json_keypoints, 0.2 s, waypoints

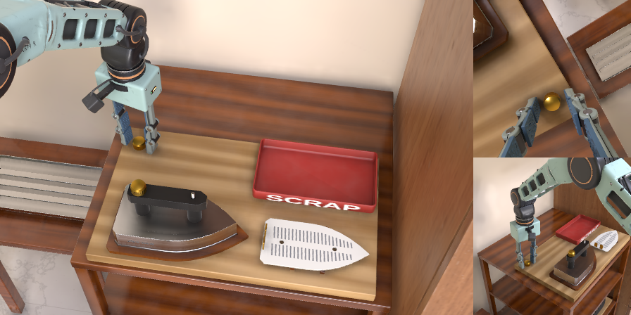R 634 61 804, 0 1 -100, -2 100 1, 42. Base. Camera -1 -439 1751, 56 26 -79, 43 -90 1
{"arm": {"points": [633.9, 60.3, 924.0, 634.7, 30.2, 803.8, 633.7, 91.9, 804.2]}, "base": [0.0, 0.0, 0.000]}

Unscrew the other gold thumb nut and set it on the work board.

{"arm": {"points": [633.4, 60.3, 940.5, 633.4, 30.2, 820.3, 634.0, 91.8, 820.7]}}
